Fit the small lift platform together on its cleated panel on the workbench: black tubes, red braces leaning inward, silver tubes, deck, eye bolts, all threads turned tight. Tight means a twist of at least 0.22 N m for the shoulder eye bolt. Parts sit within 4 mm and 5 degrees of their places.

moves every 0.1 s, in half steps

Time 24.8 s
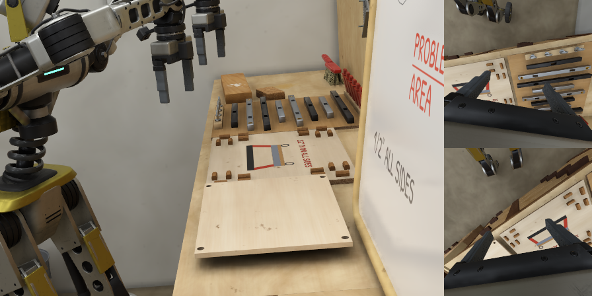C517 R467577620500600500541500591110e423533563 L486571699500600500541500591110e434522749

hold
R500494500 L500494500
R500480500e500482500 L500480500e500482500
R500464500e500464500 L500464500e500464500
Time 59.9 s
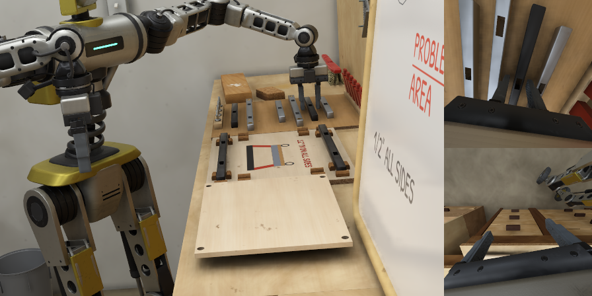C517 R428587541500600501480499598110e357543533 L555620735500600500600500498035e489540753

L500508500
hold
hold
L500500500500500500465
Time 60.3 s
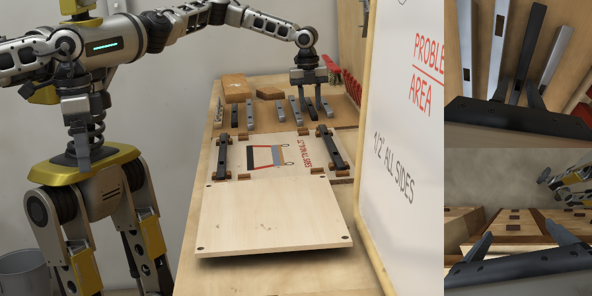C517 R428587541500600501480499598110e357543533 L555621735500600500600500498034e490540753

hold
hold
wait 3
L500492500
L500484498
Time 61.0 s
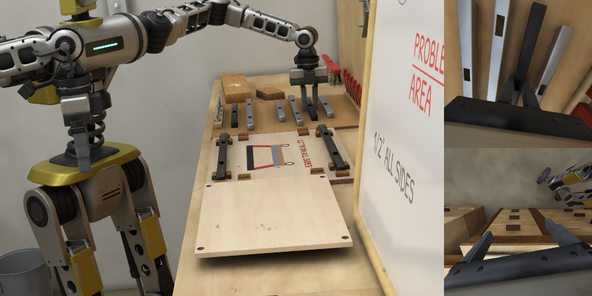C517 R428587541500600501480499598110e357543533 L555620735500600500600500498019e490540753

L499474490500496500500
L496466478500492500500
L489466455500486500500
L484470429500480500500
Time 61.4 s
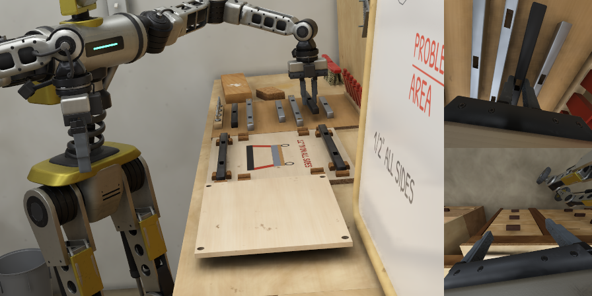C517 R428587541500600500480499598110e357543533 L554614730500600500600500504019e488539754

L479482406500472500500
L475492390498466500500
L472496382498464500500
L472498380498464500500
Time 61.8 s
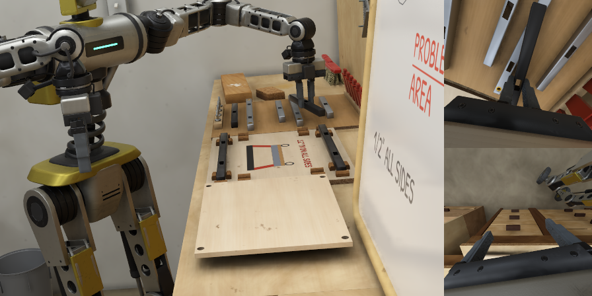C517 R428587541500600500480499598110e357543533 L549612708500600500596500527019e493542751

L472498380498464500500
L472496380498464500500
L472496382500462500500
L472498382500462500500
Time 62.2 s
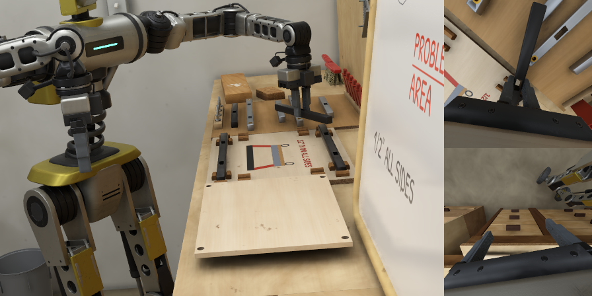C517 R428587541500600500480500598110e357543533 L543611682500600500585500552019e503551742

L474498380498464498500e552538430
L474498380498464498500
L472496382498462500500
L470498383500462500500
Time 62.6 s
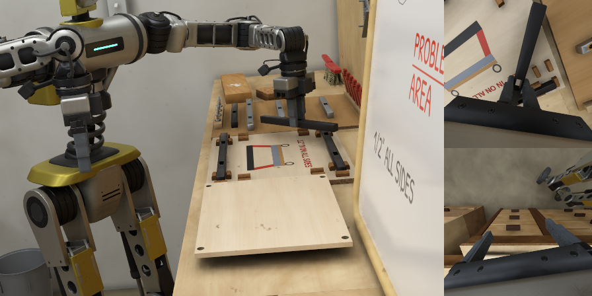C517 R428587541500600501480499598110e357543533 L537611656501600499568500573019e514560725

L472496382500464498500
L472496382498464498500
L472498382498464500500
L472498382500464500500
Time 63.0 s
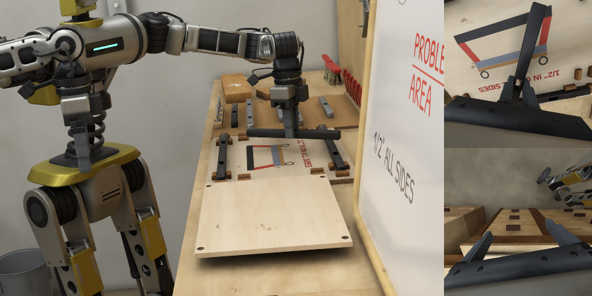C517 R428587541500600500480500598110e357543533 L531611630502600499545500589019e520566701

L472496382500464498500
L472496382498464498500
L473498384498464498500e485496389
L474502392500466498500
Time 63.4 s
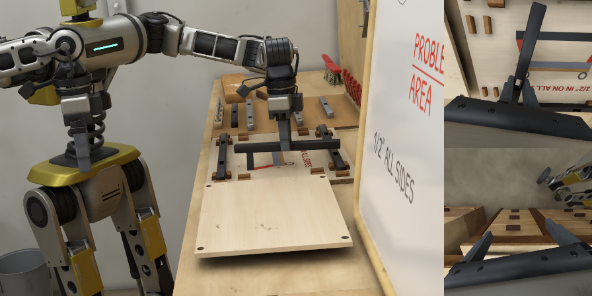C517 R428587541500600500480500598110e357543533 L525610605503600500519499598019e518567676

L478504410498472498500
L484508431498480498500
L491510461498488500500
L498510482500494500500
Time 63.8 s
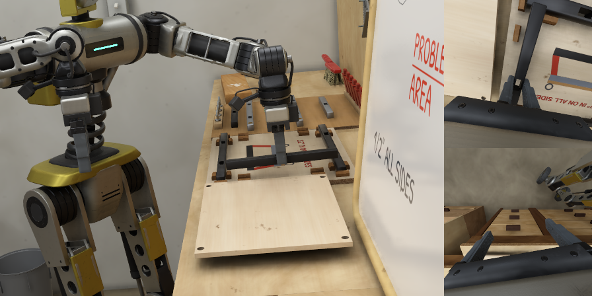C517 R428587541500600500480500598110e357544533 L521612590503600500504499600019e513567660

L499506494
hold
hold
hold
L500502500
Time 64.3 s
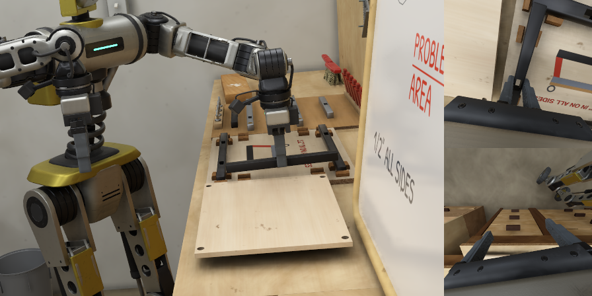C517 R428587541500600501480499598110e357544533 L521613589503600501502499600019e513567660

L500504500
L500508500498500500500
L498510502
L498508502
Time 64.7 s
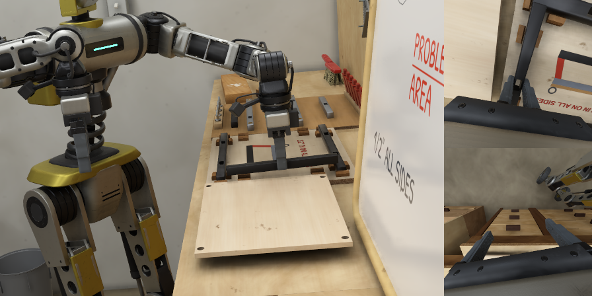C517 R428587541500600501480499598110e357544533 L521615589503600500502500600019e513568660

L496504500
hold
L496500500500500502500
L498502500
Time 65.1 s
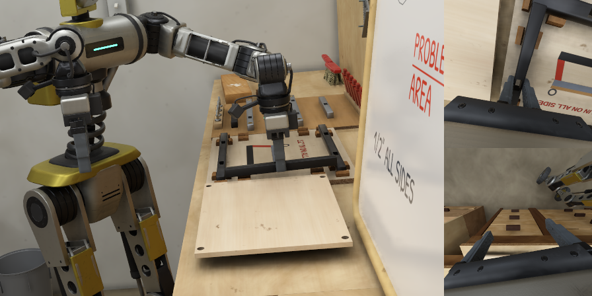C517 R428587541500600501480499598110e357544533 L520615589503600500502500600019e513569660

L498506500500500504500
L498508500500500504500
L500508500500500504500
L502512500
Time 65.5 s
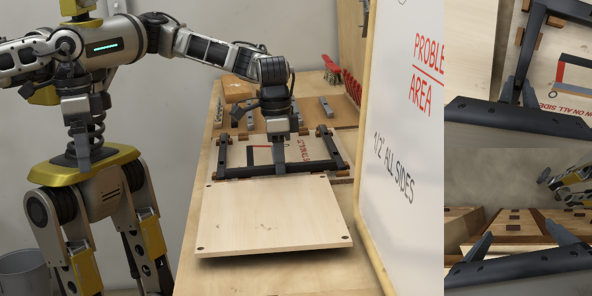C517 R428587541500600501480499598110e357544533 L520617589500600500502500600019e512570660

L502514500
L500514500
L500510500
hold
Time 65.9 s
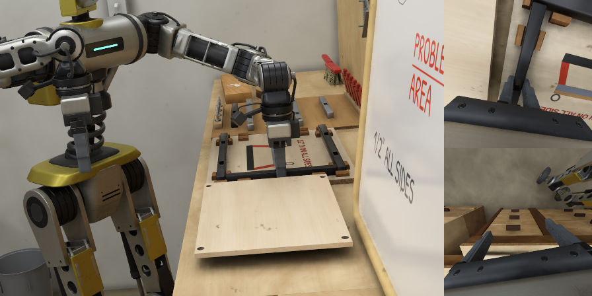C517 R428587541500600501480499598110e357544533 L520620589500600500502500600019e512571660

hold
L500498500
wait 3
L500500500500500500513
hold
hold
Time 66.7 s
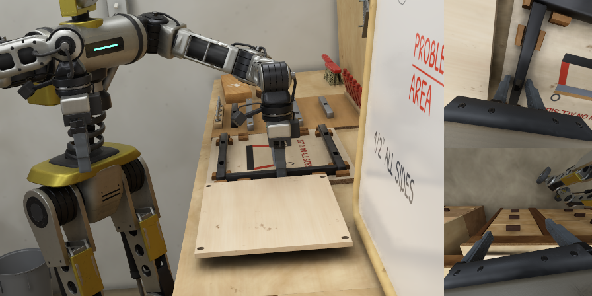C517 R428587541500600501480499598110e357544533 L520620589500600500502500600032e512571660

hold
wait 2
L500496500
L500488500
L500476504
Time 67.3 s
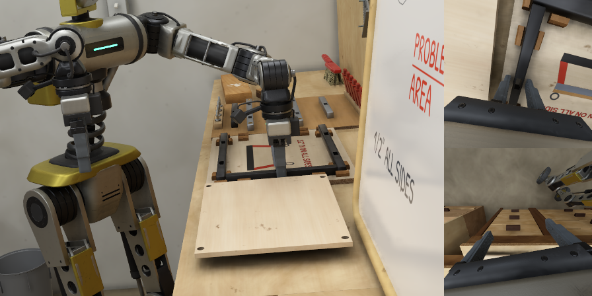C517 R428587541500600501480499598110e357544533 L520618589500600500502500600032e512570660

L499468512500504500500
L495466531500510500500
L490468555500516500500
L487478584500526500500
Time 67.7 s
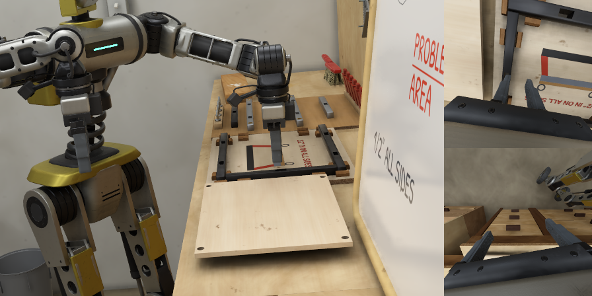C517 R428587541500600501480499598110e357544533 L519611598500600500512500599032e515569667

L484490607500532502500
L482496621500536502500
L480500627500538500503e512494625
L481502629502540500500
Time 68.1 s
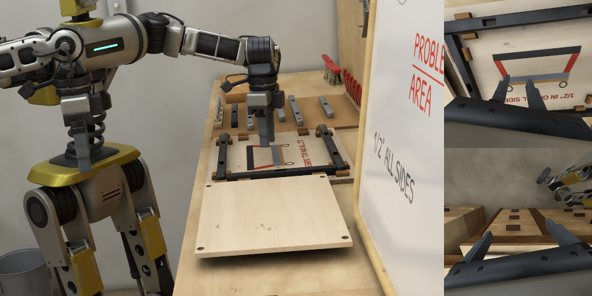C517 R428587541500600501480499598110e357544533 L515610624501600499538501593035e519570691

L481500629502540502500
L483500629502540502500
L485500629500540502500
L493500630500540502500
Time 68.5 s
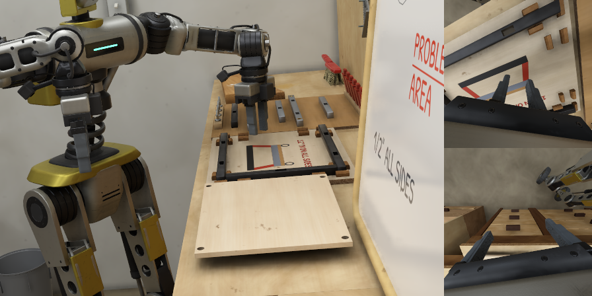C517 R428587541500600501480499598110e357544533 L512610648500600499561500579035e515564720

L503500629500540500500
L512500625502540500500
L518500625502540502500
L519500627500538502500
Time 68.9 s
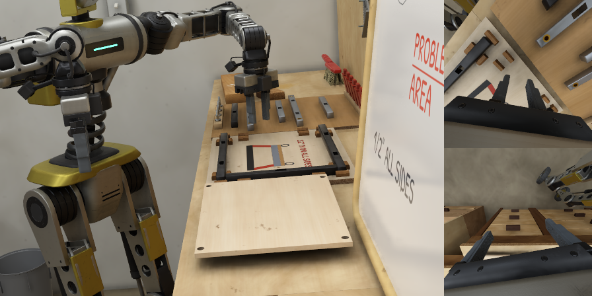C517 R428587541500600501480499598110e357544533 L514610679499600500584501555035e499548746

L513500627500536500500
L501498629502534498500e391412553
L488498628502534500500e390426539
L474498624500534500500e384434527
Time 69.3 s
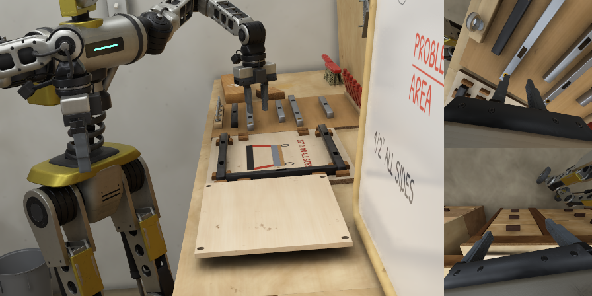C517 R428587541500600501480499598110e357544533 L514610707500600500595500532035e475529758

L464500621500534500500e387442515
L451500614500534500500e386456507
L445502603502534500500
L447506583502530500500
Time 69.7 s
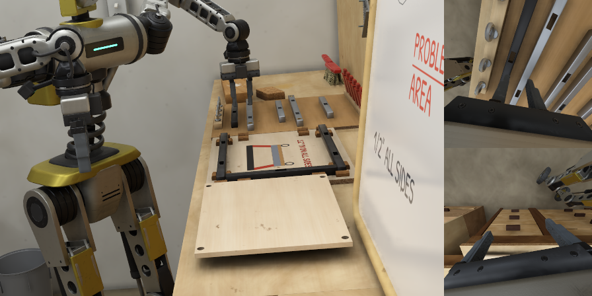C517 R428587541500600501480499598110e357544533 L504610728500600499599500511035e451519760

L456510559500524500500
L472512535500516500500
L486510518502508500500
L497506506
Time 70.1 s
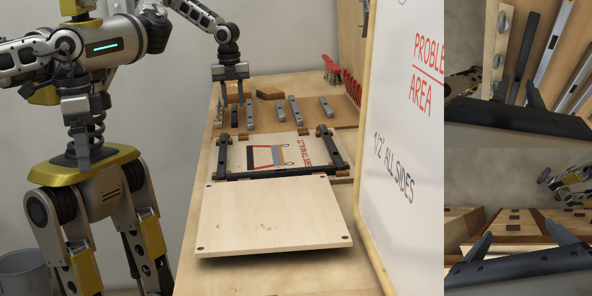C517 R428587541500600501480499598110e357544533 L497613737500600500600500498035e442517759

hold
L500500500500500502500
hold
hold
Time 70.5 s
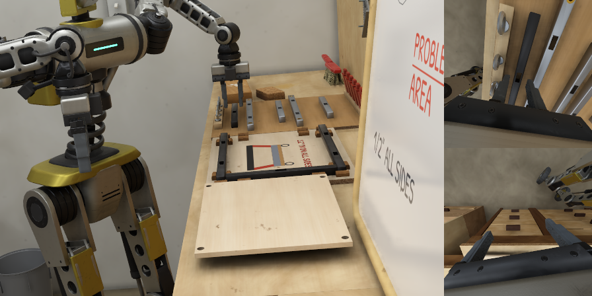C517 R428587541500600501480499598110e357544533 L497613737500600500600500498035e442517759

L500510500
L500522500
L500532500
L502534500500502498500
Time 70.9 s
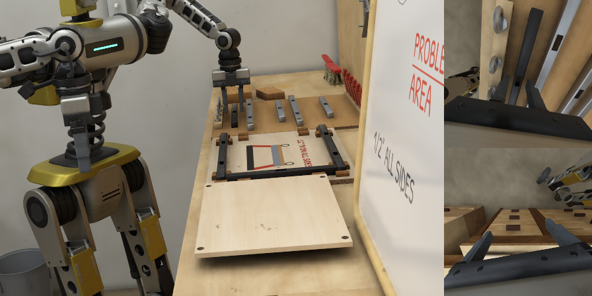C517 R428587541500600501480499598110e357544533 L497618737499600500600501498035e445518760

L500524500
L500514500500500500500
hold
hold
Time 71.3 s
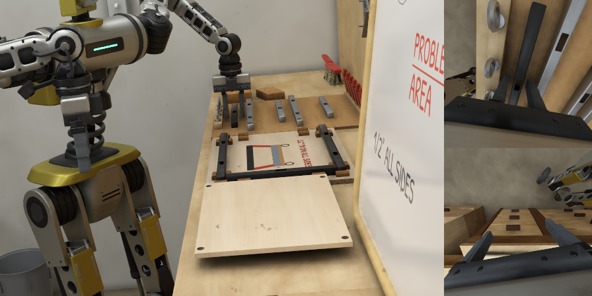C517 R428587541500600501480499598110e357544533 L498621737500600500600500497035e447519760

hold
L500500500500500500465
L500500500
hold
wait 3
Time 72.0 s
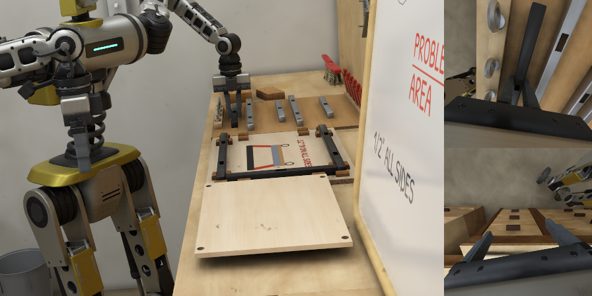C517 R428587541500600501480499598110e357544533 L498621737500600500600500497019e447519760

L500494500
L500488500
L502476498500498500500e484496498
L505468493500494500500e484496498
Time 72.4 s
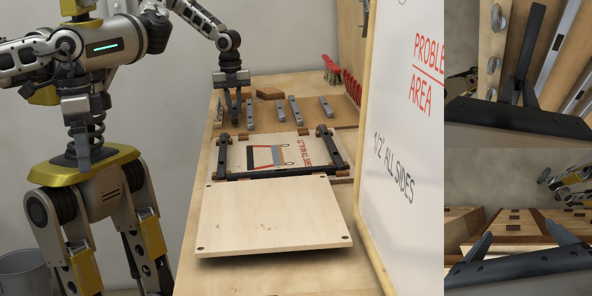C517 R428587541500600501480499598110e357544533 L498617737500600500600500499019e446519760

L516464482500484500500
L530468466500470500500
L544478445498454500500
L552488426498442500500
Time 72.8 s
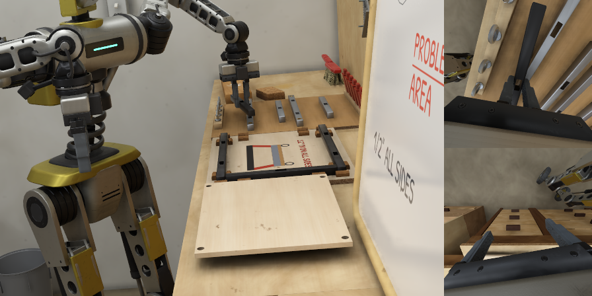C517 R428587541500600500480500598110e357544533 L505611728500600499597500525019e450519760

L552494413498436500500
L547496404498432498500e588540498
L541496397500430498500
L532494394498430498500
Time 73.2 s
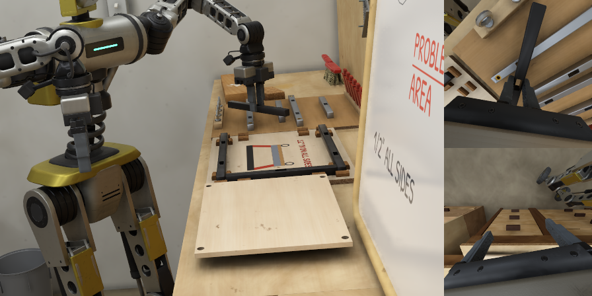C517 R428587541500600500480500598110e357544533 L515610706501600499572500569019e470527759

L526496394498430498500
L520496397498430498500
L519498401498430498500
L520500409500434498500
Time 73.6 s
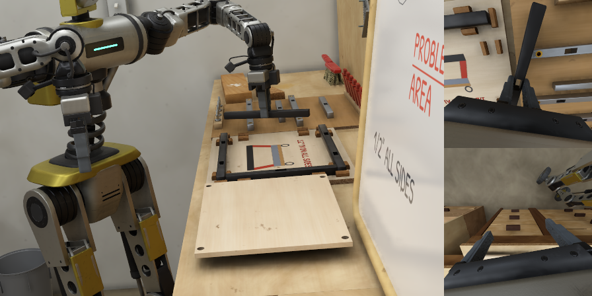C517 R428587541500600500480500598110e357544533 L520610684503600499529500596019e490540752

L520504427500446498500
L516508446500460498500
L510510469498476500500
L506508485498490500500
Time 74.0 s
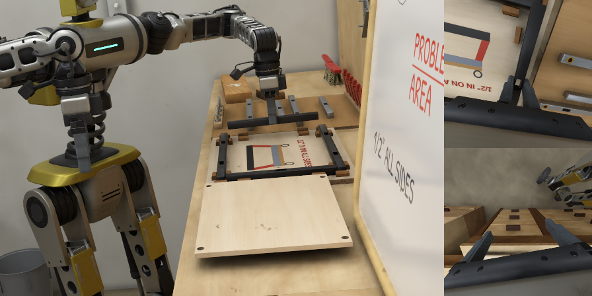C517 R428587541500600501480499598110e357544533 L523612675503600500504500600019e501551744

L502504496
hold
hold
L500502500
L500506500500498500500
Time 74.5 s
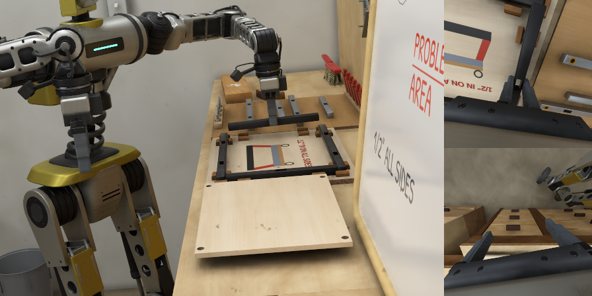C517 R428587541500600501480499598110e357544533 L523613674503600500503500600019e501551743

L500510500
L498512500
L498508500
L496504500
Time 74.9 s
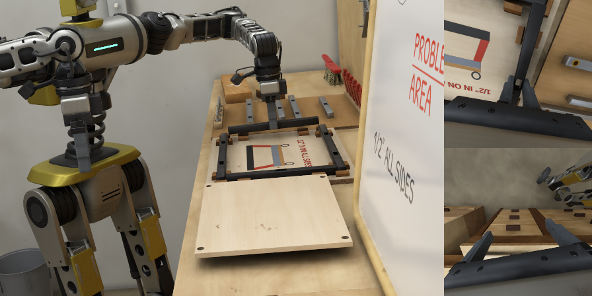C517 R428587541500600501480499598110e357544533 L523615674503600500502500600019e501552743

L496502500
L496502500
L498502500500500502500
L498504500500500504500
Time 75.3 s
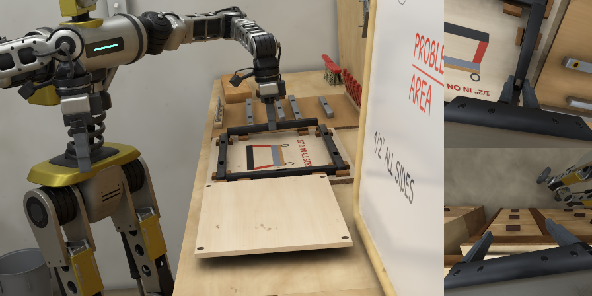C517 R428587541500600501480499598110e357544533 L522616674503600500502500600019e501552743

L500508500500500504500
L500510500500500504500
L502512498
L502514498
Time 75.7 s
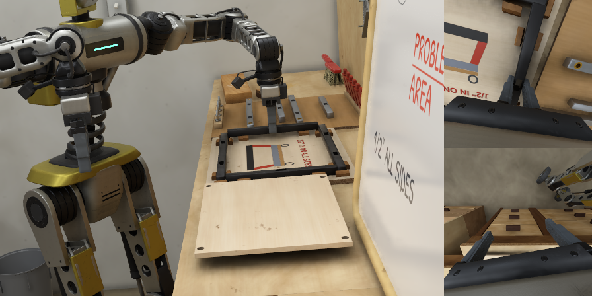C517 R428587541500600501480499598110e357544533 L522618674500600500502500600019e502553743

L500514500
L500510500
hold
hold
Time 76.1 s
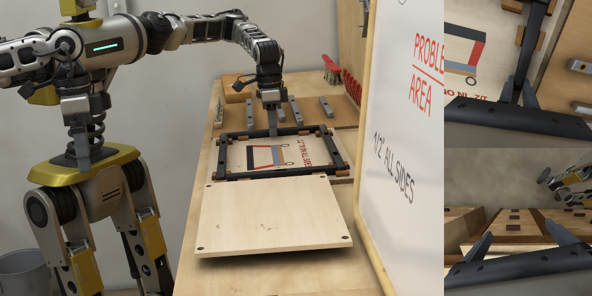C517 R428587541500600501480499598110e357544533 L522620674500600500502500600019e502553742

hold
L500500500
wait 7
L500500500500500500513
hold
hold
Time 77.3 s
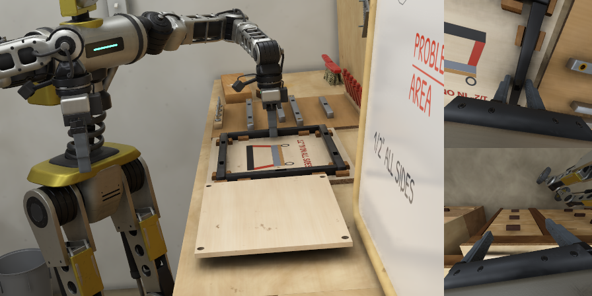C517 R428587541500600501480499598110e357544533 L522620674500600500502500600032e502553742

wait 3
L500496500
L500490500
L502476502
L505466507
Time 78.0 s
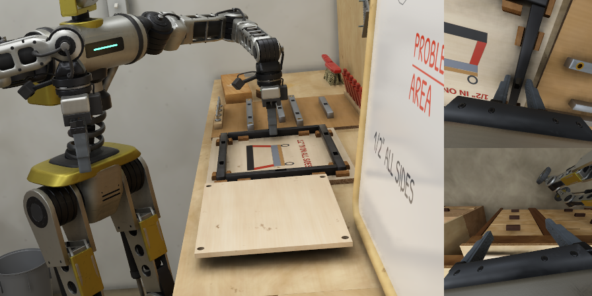C517 R428587541500600501480499598110e357544533 L522617674500600500502500600032e502553743

L515462524500500496500
L525464543501500492503
L540470566501500490500
L554478586498500486504
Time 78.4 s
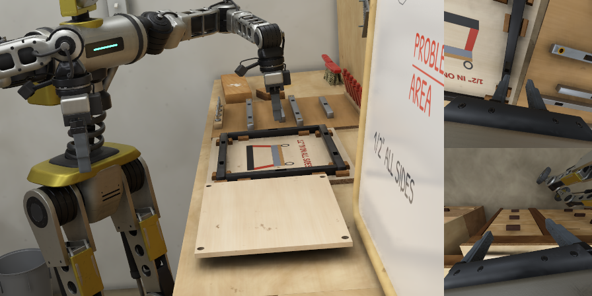C517 R428587541500600501480499598110e357544533 L528610683505600500502500600035e496545748

L562482600498500484500
L564484605500500484504
L565486607500500482500
L564486605500500482504e452468520
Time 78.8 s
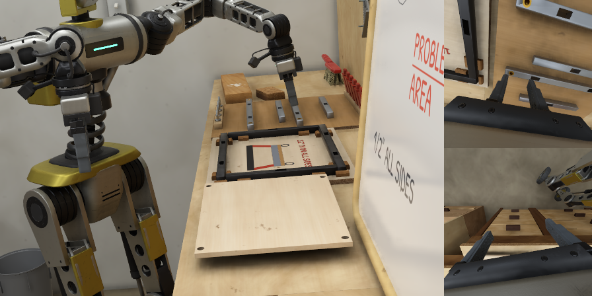C517 R428587541500600501480499598110e357544533 L542606705518598499502501600041e483533756

L564486605500500482500e463486514
L566486605500500482500
L567486607500500482500
L565484607502500482503
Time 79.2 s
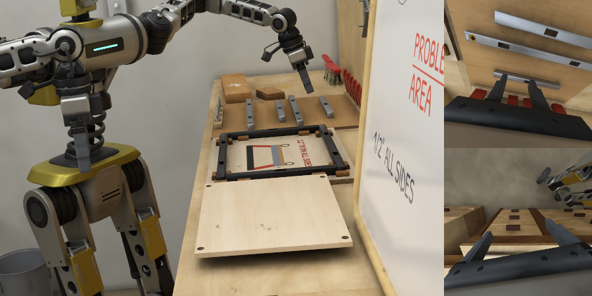C517 R428587541500600501480499598110e357544533 L556603729530595499502501600045e476530758

L564484605502500482500
L564484605500500484500
L566486605500500484500
L566486603500500482500
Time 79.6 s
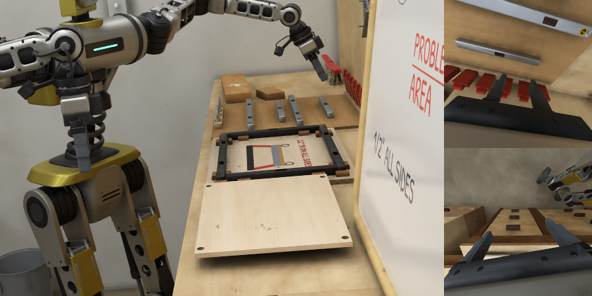C517 R428587541500600501480499598110e357544533 L570600752542591499502500600048e477533758

L561492596500500484500
L556498582500500486500
L549506561501500488500
L539514540501500492500
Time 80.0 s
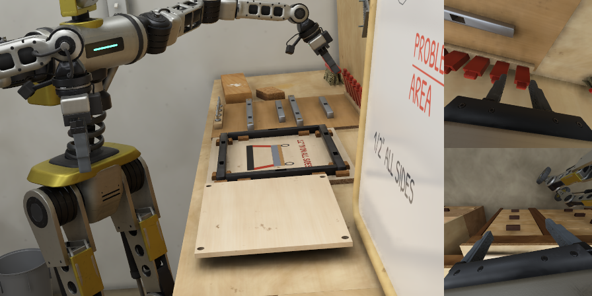C517 R428587541500600501480499598110e357544533 L582599770552586498502501600048e484540756

L524516517
L515514504
hold
hold
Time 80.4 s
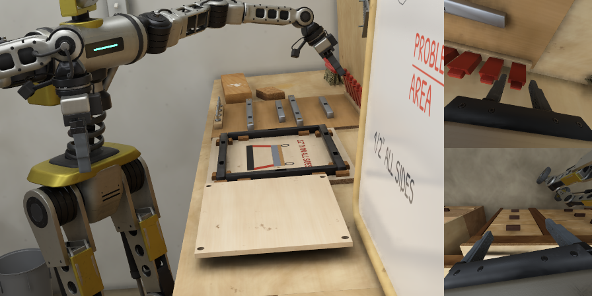C517 R428587541500600501480499598110e357544533 L586602773553585499502500600048e488543754

hold
hold
L506508499
L512516499
L518524496
